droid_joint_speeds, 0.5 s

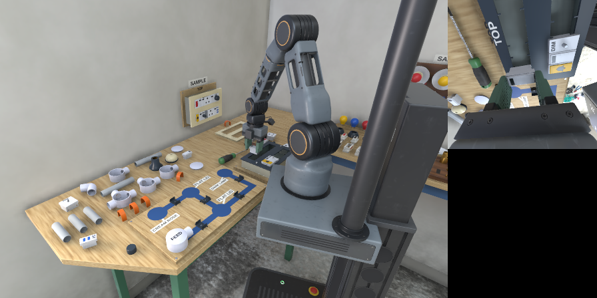R joints 48 20 131 1 29 -117, 282 -250 109, 1 0 -100, -92 38 0, 45. Torso joints 577. Base. Camera 100 751 626, 27 -84 -46, -95 -30 0

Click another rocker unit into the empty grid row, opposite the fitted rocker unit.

[0.04, 0.06, -0.01, 0.00, -0.04, -0.04, 0.66, 0.000, 0.000, 0.000, 0.000]
